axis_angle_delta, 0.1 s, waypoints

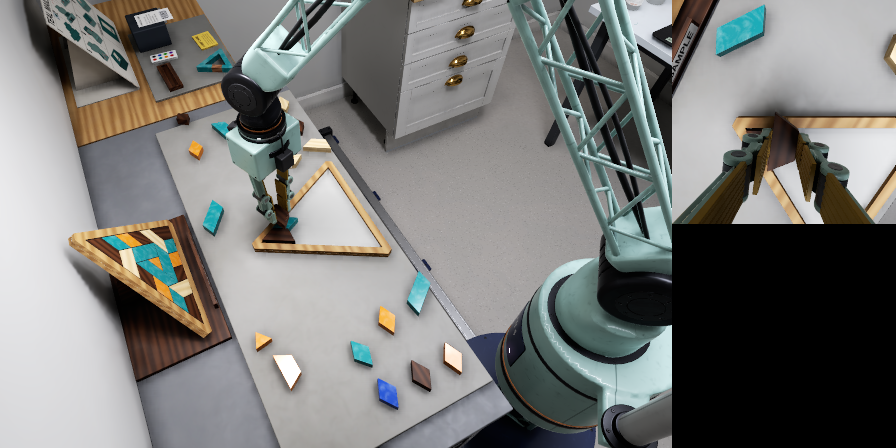R 736 -36 100, 0 1 -100, -39 -92 -1, 32. Base. Camera 401 526 926, 19 -55 -81, -95 -31 -1

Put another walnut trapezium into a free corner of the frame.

position: -1.5 -4.7 0.1; rotation: -0.03 0.01 -1.00 22.3; gripper: 2.3
base: 0.0 0.0 0.0
